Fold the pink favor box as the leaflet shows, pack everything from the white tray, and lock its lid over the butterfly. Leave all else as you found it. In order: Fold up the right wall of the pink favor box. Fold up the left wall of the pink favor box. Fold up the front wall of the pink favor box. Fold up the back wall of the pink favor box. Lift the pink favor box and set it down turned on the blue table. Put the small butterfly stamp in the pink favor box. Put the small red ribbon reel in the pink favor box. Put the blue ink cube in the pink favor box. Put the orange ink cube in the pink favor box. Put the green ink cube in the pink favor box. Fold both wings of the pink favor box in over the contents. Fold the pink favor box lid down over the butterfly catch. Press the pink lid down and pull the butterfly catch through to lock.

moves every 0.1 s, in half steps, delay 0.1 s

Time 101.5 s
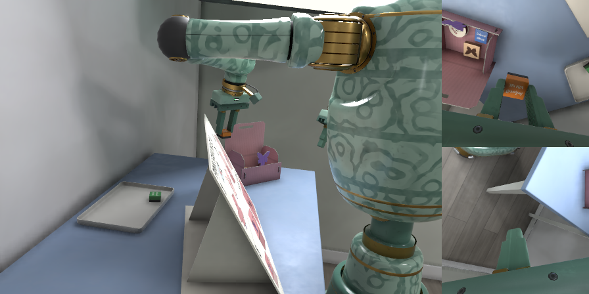C517 R600600598465591477424458451000e682528582 L509575534487598517419499441031e479505460

L586530583505508503500
L579534578504506502500
L563534561504506502500
L544532542
L521520522
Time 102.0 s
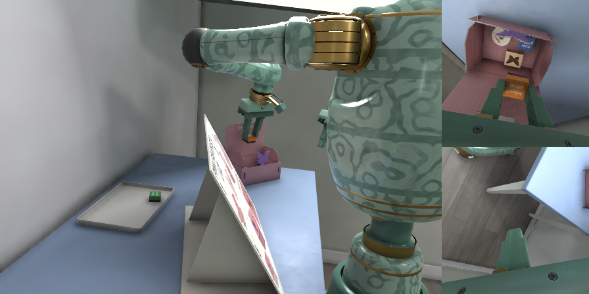C517 R600600599465591477424458451000e682528582 L529583553486597520416499446031e489510488

L504506506503502499500
hold
hold
hold
hold
L500514500
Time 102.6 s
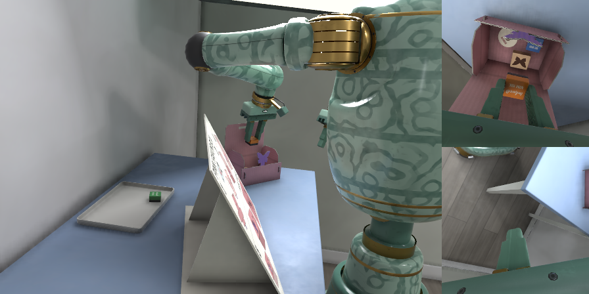C517 R600600598465591477424458451000e682528582 L531585555486597522415500447031e491513491

L499530502500498500500
L496546503
L493554505
L493558505
L494556504
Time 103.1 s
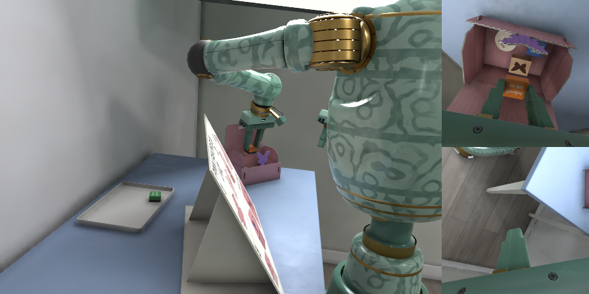C517 R600600598465591477424458451000e682529582 L530593555486597521416500446031e492518492

L495550502
L497542501
L500530500
L500520500
L500512500
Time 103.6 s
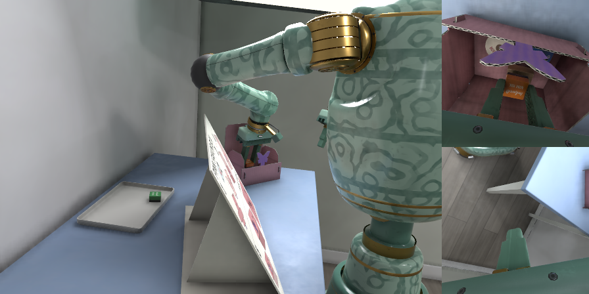C517 R600600598465591477424458451000e682528582 L529606556486597521416500446031e495526492

L501508498500500500510
L501504498499500502508
L500500500
hold
hold
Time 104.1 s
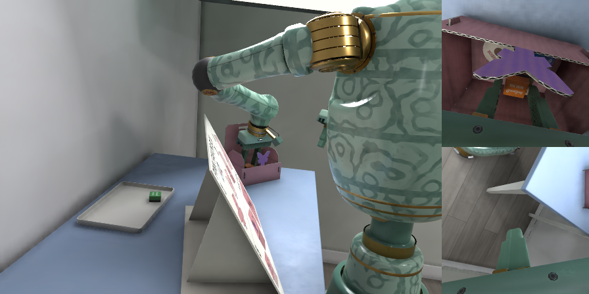C517 R600600598465591477424458451000e682528582 L529609556486597521416499446039e495527492

hold
L500488500
L501474498
L502454496e487468498
L505438494e487458500
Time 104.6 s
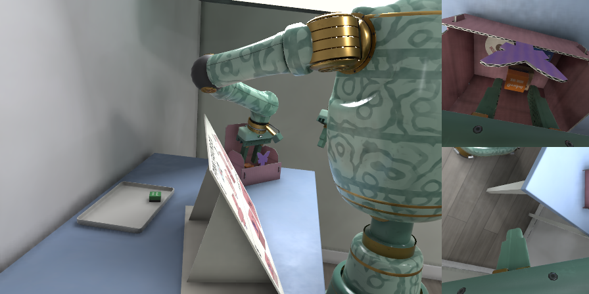C517 R600600598465591477424458451000e682529582 L529605556486597521416499446039e495526492

L507424495e485452499
L506418492e486450497
L494430486497492496500
L478446478496484494500
L448466456496474491500
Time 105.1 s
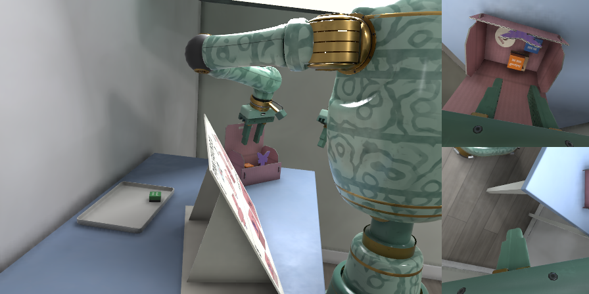C517 R600600598465591477424458451000e682529582 L529587554486597520418500443039e491514491

L424482437495468488515
L411498428494464486500
L407510426493462487500
L409516427493462487500
L409518427493464487500
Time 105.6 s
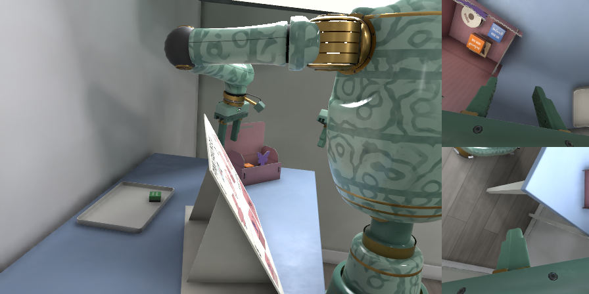C517 R600600598465591477424458451000e682529582 L508585537492599512439505421054e481510471

L408520429493464487500
L407520431493464487500
L406518433493464487500
L405516434493462487500
L405516434493462487500
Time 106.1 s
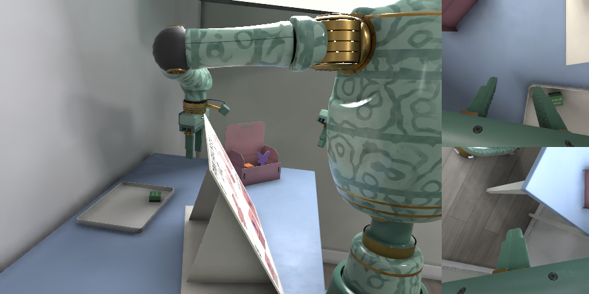C517 R600600598465591477424458451000e682529582 L483590519501600505470505405054e478511449

L405518434493464487500
L414526430495464488500
L430534429494466490500
L455540444495472493500
L475542465496480494500e501506503
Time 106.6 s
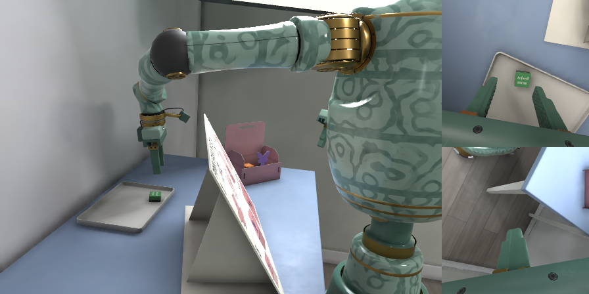C517 R600600598465591477424458451000e682529582 L462596503511599501500501400054e479512439

L490528484497490496500
L497508496500496500500
L501500498
L501498498
L503502499
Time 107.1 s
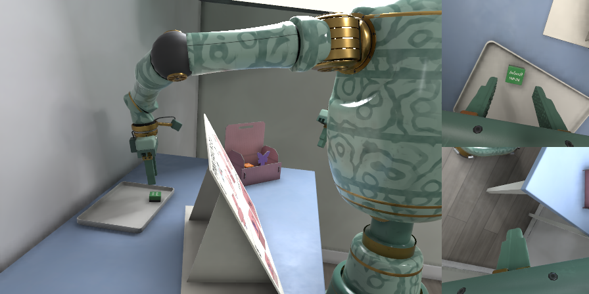C517 R600600598465591477424458451000e682529582 L459602498514599501510500400054e479513440

L504518500
L506536501499502502500
L506542501
L505540498501502503500
L505536498501500503500
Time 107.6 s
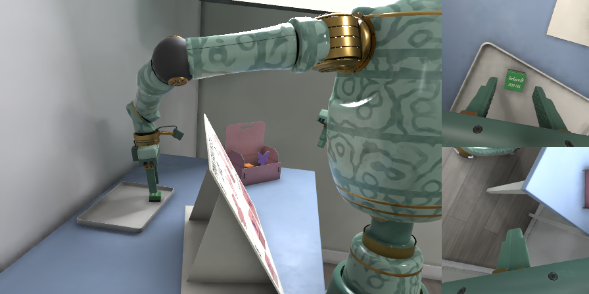C517 R600600598465591477424458451000e682529582 L460609498513599501509499400054e479515442

L504530500
L502518501
L502506501
hold
L501498498500500500471
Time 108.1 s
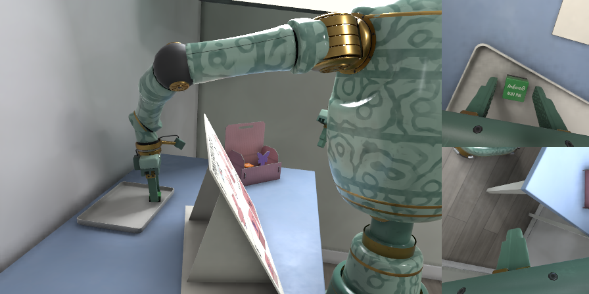C517 R600600598465591477424458451000e682529582 L461615498512599501509500400054e480518444

hold
hold
hold
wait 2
L507468508502510501500
L517436520501522503500
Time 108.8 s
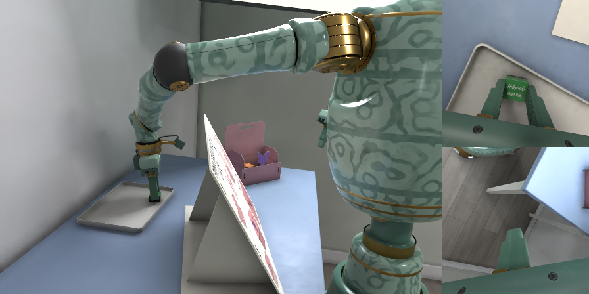C517 R600600598465591477424458451000e682529582 L461615498512599501509500400031e480518444

L537426543501530503500
L557434565501532503500
L574448580501536503500
L580460585501536503500e497490559
L586466583501536503500e500490567
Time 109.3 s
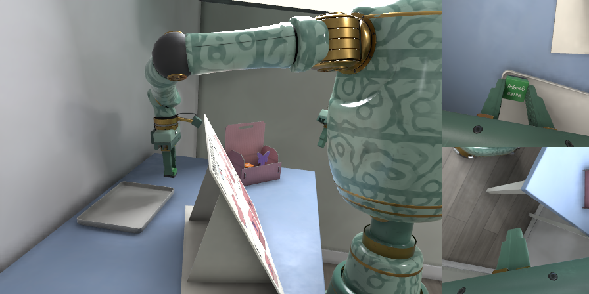C517 R600600598465591477424458451000e682529582 L472599511509600500483501402031e479513446

L591464577501536503500e503490569
L595456566501538503500
L598448554501536503500
L603448550502536501500
L605456549502536501500
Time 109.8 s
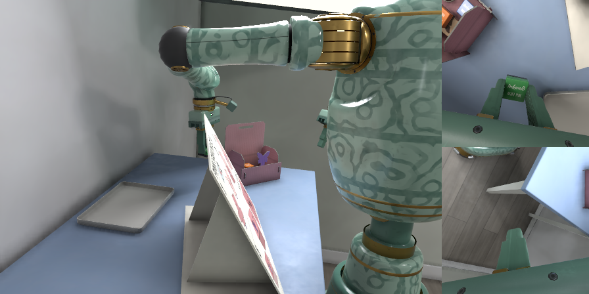C517 R600600598465591477424458451000e682529582 L496588530506600498451501413031e480510464

L605470553501536503500
L606484560503536504500
L604496564503536504500
L598506563501534503500
L577516548502528501500
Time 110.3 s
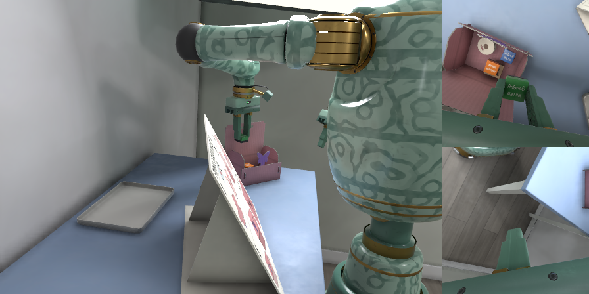C517 R600600598465591477424458451000e682529582 L524581545502600498425500434031e487508486

L551524532502520501500
L523518516503512499500
hold
hold
hold
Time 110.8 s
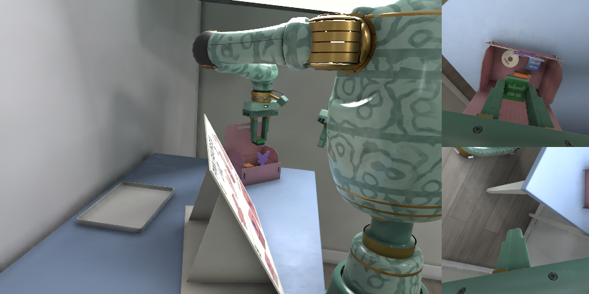C517 R600600598465591477424458451000e682529582 L536585553501600498415500447031e495512497

L501514498
L504532497501498503500
L507548495
L509558496
L509562496
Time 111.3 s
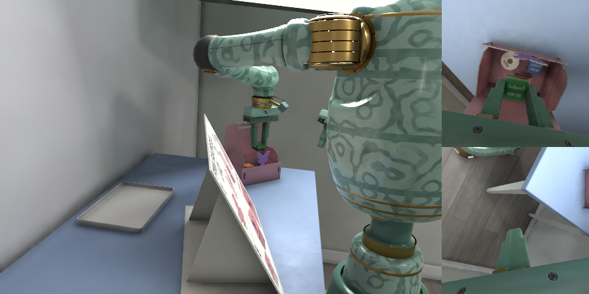C517 R600600598465591477424458451000e682529582 L537591553500600498416499446031e496515497

L509560496
L506550496
L504542497
L503532499
L501524498
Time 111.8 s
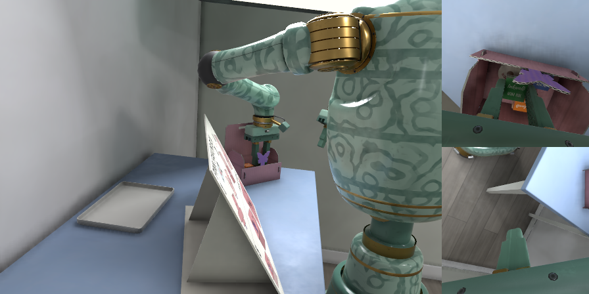C517 R600600598465591477424458451000e682528582 L539605552500600498416499446031e499524498

L501514498
L500508500500500500510
L500504500500500500508
hold
hold
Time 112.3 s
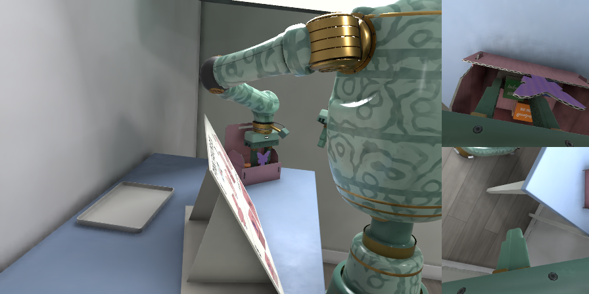C517 R600600598465591477424458451000e682528582 L539610552500600499416499446039e500527498

hold
L501498498
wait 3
R479492485 L500488500
R455484469 L500472500
R435478456 L496452500
R425476449 L493436501500500500461
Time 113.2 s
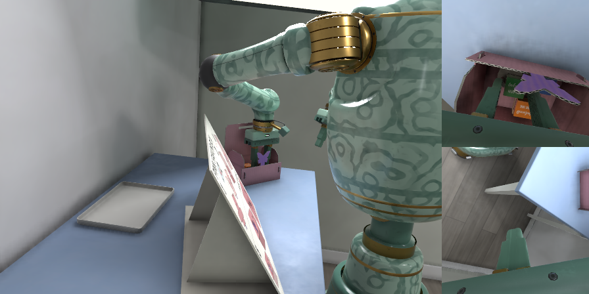C517 R597599596465591477424458451000e679528583 L539608552500600499416499446039e499525498

R422474445 L493420501
R420474446 L490416502501500498500
R420474446 L480438495505500491500
R420474446 L467468486510500485500
R419474443502502501500 L454488477516500477500
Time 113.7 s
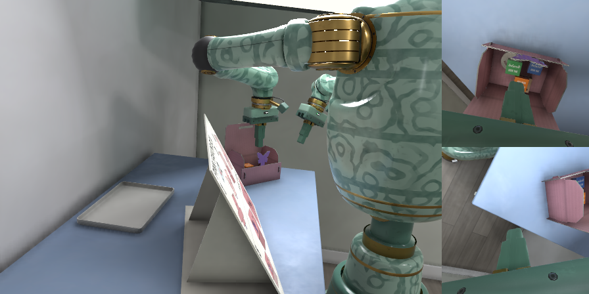C517 R577593583465591477424458451000e664528585 L537590552501600500416501446000e493515494

R419474443 L446496470519500471500
R422480445 L443504467521500468500
R426488451 L445512468520500470500
R440500459 L453514474519500476500
R459508470 L464512482513500482500
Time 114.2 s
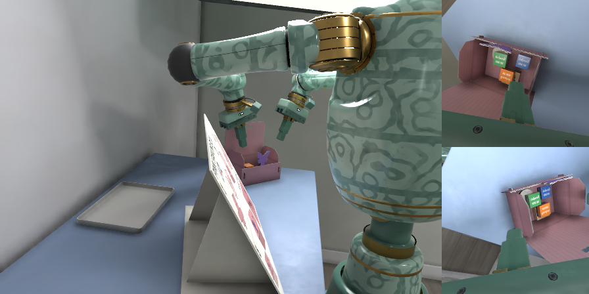C517 R554587568465591478423458451000e645527584 L522589545527595517420532449000e482520469

R480508486 L483506489507500490500
hold
R500500500
hold
hold
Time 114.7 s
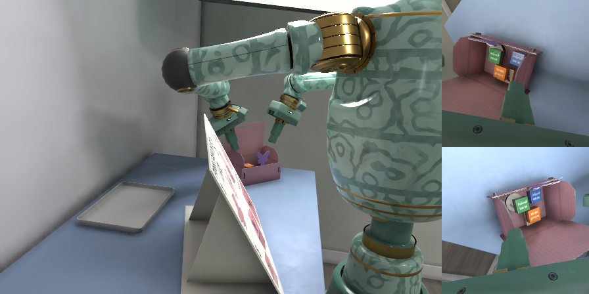C517 R548588564464591478424458451000e639528582 L517590542535591523423542452000e481522461

hold
Le497486505
Le495472511
Le495464513
Le496460516
Le498462517
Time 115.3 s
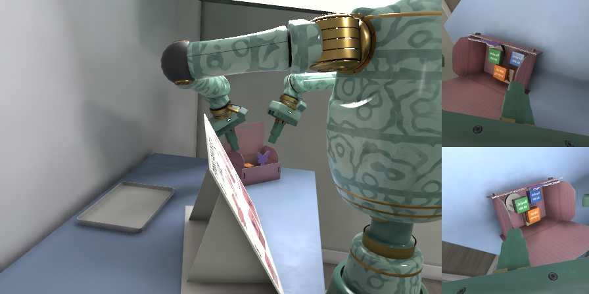C517 R548588564464591478424458451000e639529582 L517590542535591523423542451000e480517463

Le499466515
hold
hold
hold
R502516492 L508512502
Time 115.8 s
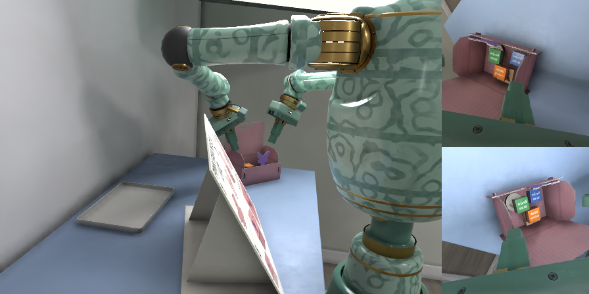C517 R548588564464591478424458451000e639529582 L517590542535591523423542451000e480510466

R501530485500498500500 L513524505e504508518
R498524486 L514520507498500499500
R494508490 L512506508
R489504490 L510506507500500500500
R488506489 L512508508
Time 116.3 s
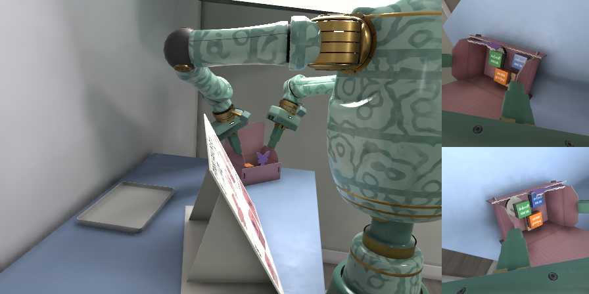C517 R547592562464591477424458450000e638531581 L520593543536591522424542451000e481511469

R486510488 L515510510
R484512487 L517512511
R484516487 L515514510
R485516490 L516516508
R488518492 L514518507
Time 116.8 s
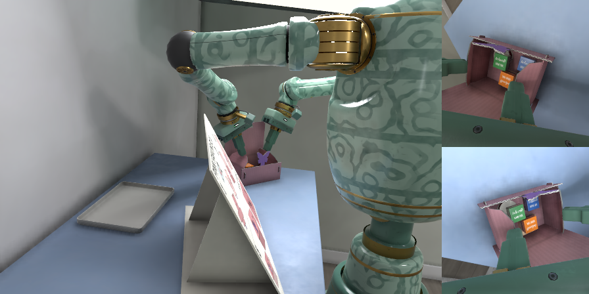C517 R543594558464591477424458451000e634533578 L524596546536591522423542451000e482513473

R490518493 L513518506
R492520494 L509518505
R494520495 L507520504
R497520496 L505522503
R499520497 L502522501
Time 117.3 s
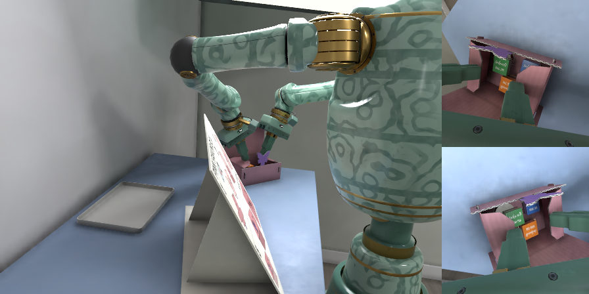C517 R540600557465591477424458450000e631535576 L527601548536591522423542451000e484516476

R502520501502500496500 L498520499498500504500
R504518502504500493500 L496518498496500507500
R507516504506500492500 L496516496495500509500
R507514504507500490500 L494514495493500510500
R507512504507500490500 L494512495493500510500
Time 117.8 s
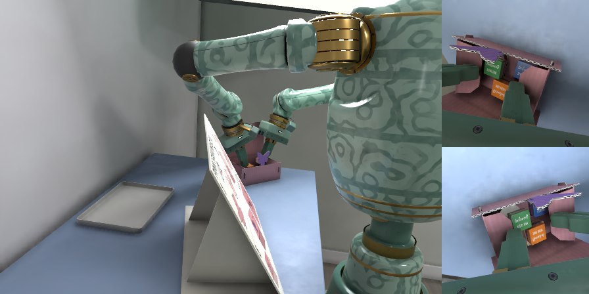C517 R541605557468593479423462449000e629537574 L526606547532593520422538451000e485518478

R506510505505500491500 L493510496495500509500
R507508504504500493500 L493508496496500507500
R505504503503500495500 L496504496496500504500
R504502502 L499502497
L500500500499500502500
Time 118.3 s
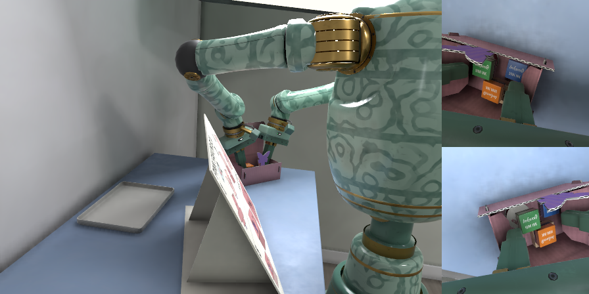C517 R542607558475595483420470448000e626536573 L525609546525595516419530449000e486517481

hold
hold
hold
R497494496498500504500 L504494502504500496500
R494490495495500509500e508496506 L507490504507500490500
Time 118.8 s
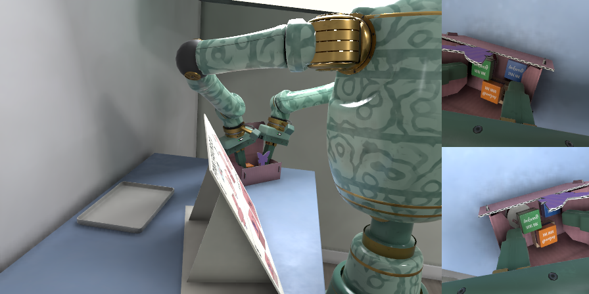C517 R542607558475595483420470448000e626536573 L525609547525596516419530449000e486517482

R490482493493500514500 L511482505509500487500
R490476493490500515500 L511476505510500485500
R494472495492500512500 L507472504508500488500
R497470496495500506500 L504470500
R509468504494500508500 L499468497501500498500e493478492
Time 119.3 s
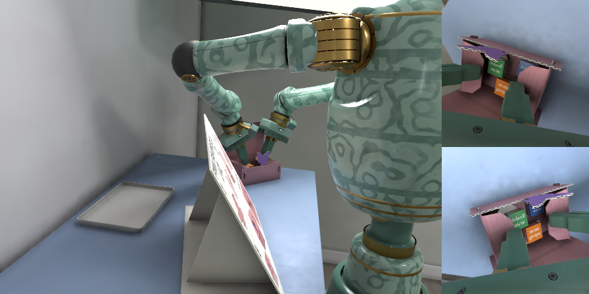C517 R540602557466591478424459450000e630536575 L527604548535591522423541451000e484518477

R521470513491500513500 L494464495e493474492
R528488521487500521500 L496454494496500504500
R530508520484500523500 L504446493491500513540
R521522513489500517500 L516444490486500520540
R510526507 L529448488482500527540
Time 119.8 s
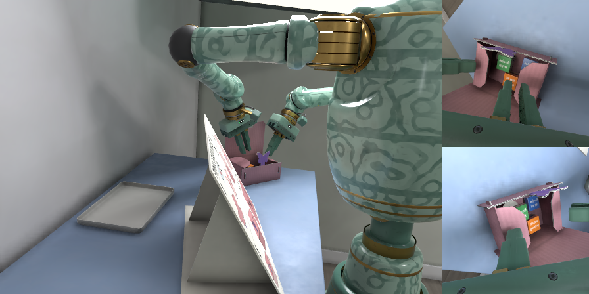C517 R545598560454583470430444455000e642538578 L526593547532593520422537450012e483509476

R502518501499500502500 L544464484479500532530
L555482485478500534500
L553504489480500530500
L544522493484500523500
L524532496
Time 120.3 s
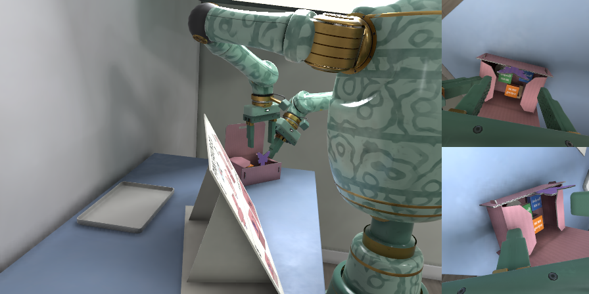C517 R546601561450580468433440456000e644541577 L538586543503600502416504446070e492496493

L507534499
L501528498500502500500
L500520500
L502510501500500500500
L500504500
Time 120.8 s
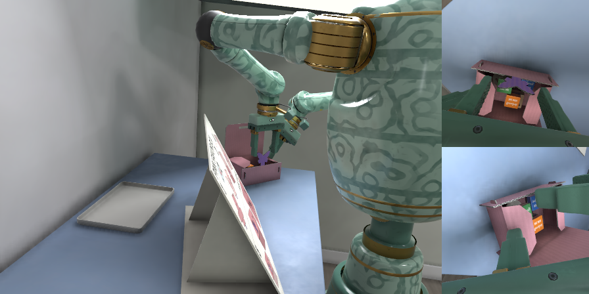C517 R546601561450580468433440456000e644541577 L540593543500600500415500447070e496500499

hold
hold
L500498500500500500479
hold
hold
hold
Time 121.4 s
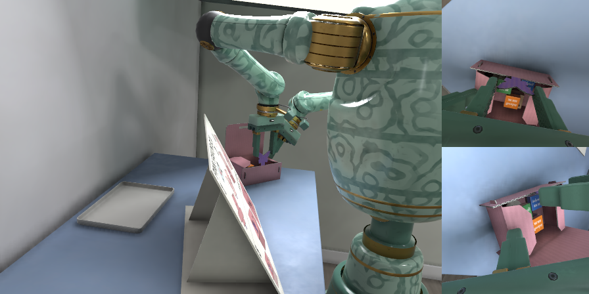C517 R546601561450580468433440456000e644541577 L540594543500600500416500446053e496500499

hold
L498500504
L496500507
L495502509
L495502509
L495502509
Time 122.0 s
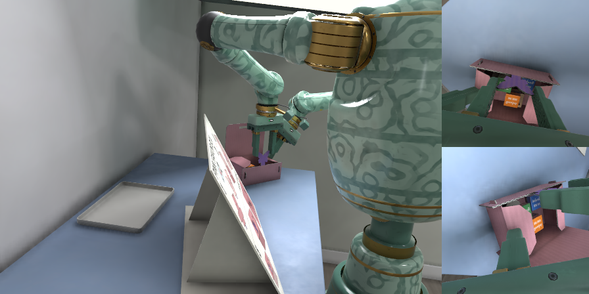C517 R546601561450580468433441456000e644541577 L539594544500600500416500446053e497500500

L495502509
L495502509
L495504509
hold
hold
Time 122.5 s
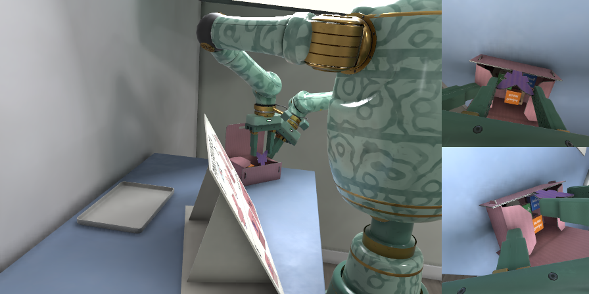C517 R546601561450580468433441456000e644541577 L538595546500600500416500446053e497501500

hold
L500500500500500500536
hold
hold
hold
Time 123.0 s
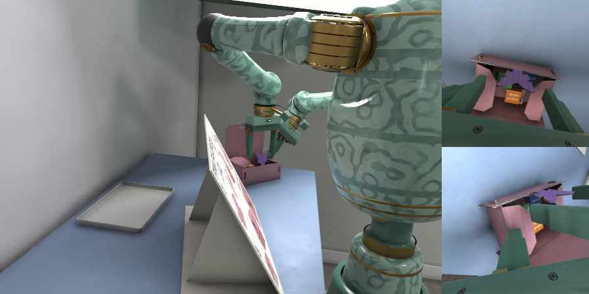C517 R546601561450580468433440456000e644541577 L538595546500600500416500446089e497501500

R503502499 L498486504498500499500
R503490499 L496462507493500496500
R504478502 L493434514488500492500
R510470507 L487414522485500490500
R519476512 L478410536481500488500
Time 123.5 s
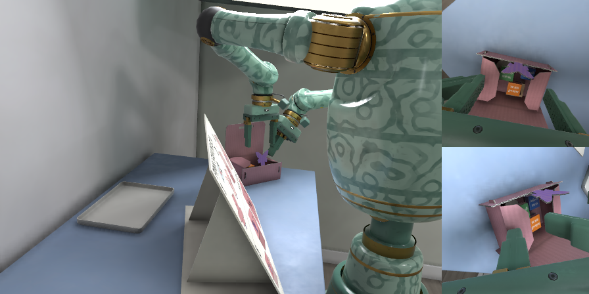C517 R547598562451581468432441456000e645540578 L537585548504600494416500446089e497497500

R527486518 L468422551479500487500
R531494522 L463446560481500488500
R532494521 L467470557487500491500
R524496514 L473494545491500496500
R513498506 L479514532e522538527
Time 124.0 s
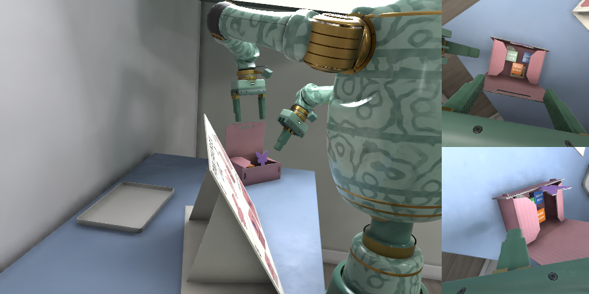C517 R554595566451581468432441456000e652538581 L529570561513597480416501446089e503494505

L486520520
L492514507
hold
hold
hold
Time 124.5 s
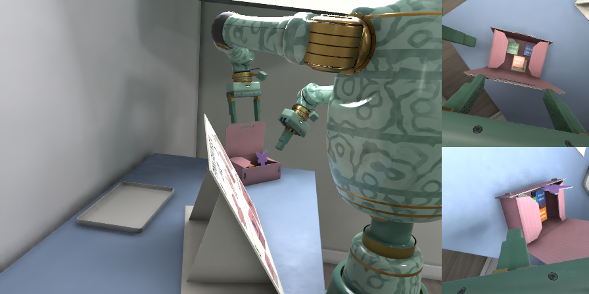C517 R555595567451581468432441456000e653537581 L526573566514597478416500446089e506499509

hold
L503502495
L505504489
L512504481
L515504474
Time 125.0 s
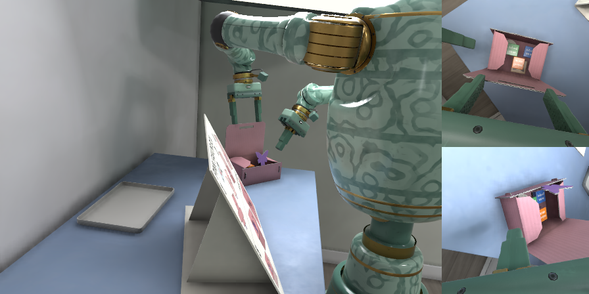C517 R555595567451581468432441456000e653537581 L527573564514597478416500446088e505499508

L522508466
L525512459
L527518455
L527524455498500499500
L526530457
